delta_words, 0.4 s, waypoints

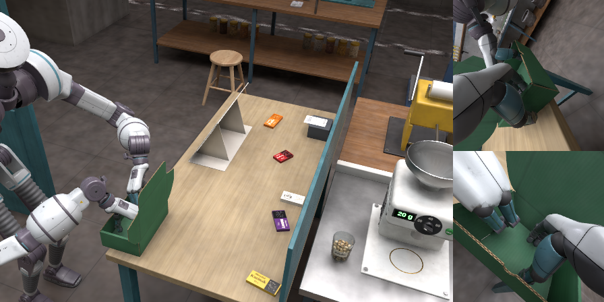R -337 1332 1249, 0 100 1, 99 0 -10, 74, tips 19 12 153, 30 105 155, 6 105 154. L -294 1317 1379, 42 89 -16, 33 2 94, 42, tips 22 -27 153, 30 -92 155, 6 -87 155. Base. Camera 2135, 2 60 80, 100 -3 0

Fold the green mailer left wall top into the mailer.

R down 8 tipright 1 open 1t503500500i500500500m500500500 L right 5 down 7 tipaway 4 tipright 1 close 7t500494500i500501500m500502500 B500500500
